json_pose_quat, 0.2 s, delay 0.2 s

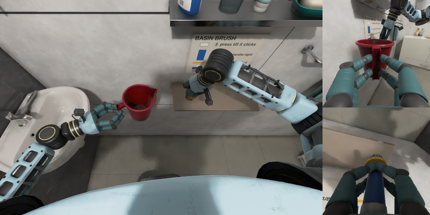R 468 -190 1030, 34 3 -94, -12 99 -1, 0, tips 19 -5 127, 19 5 129, -19 12 129, -19 -15 130. L 391 124 1043, 38 -92 -11, -92 -38 -1, 11, tips 18 14 131, 19 -13 131, -19 -14 131, -19 13 130. Base. Camera 120 -8 1504, 51 -6 -86, -12 -99 0
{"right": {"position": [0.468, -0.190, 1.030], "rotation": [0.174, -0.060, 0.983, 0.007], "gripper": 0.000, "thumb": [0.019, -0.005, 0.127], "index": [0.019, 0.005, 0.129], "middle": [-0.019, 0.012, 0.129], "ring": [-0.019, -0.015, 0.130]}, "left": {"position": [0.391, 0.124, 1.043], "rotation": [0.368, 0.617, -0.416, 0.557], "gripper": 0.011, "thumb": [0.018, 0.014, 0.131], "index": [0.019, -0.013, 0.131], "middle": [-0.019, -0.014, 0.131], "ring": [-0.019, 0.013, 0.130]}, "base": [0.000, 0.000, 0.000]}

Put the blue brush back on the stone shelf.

{"right": {"position": [0.492, -0.196, 1.005], "rotation": [0.139, -0.060, 0.989, 0.008], "thumb": [0.018, 0.011, 0.118], "index": [0.019, -0.024, 0.108], "middle": [-0.019, -0.021, 0.108], "ring": [-0.019, 0.020, 0.108]}, "left": {"position": [0.391, 0.124, 1.044], "rotation": [0.367, 0.615, -0.417, 0.560], "gripper": 0.000, "thumb": [0.018, -0.012, 0.118], "index": [0.018, 0.025, 0.103], "middle": [-0.019, 0.027, 0.099], "ring": [-0.019, -0.026, 0.102]}}
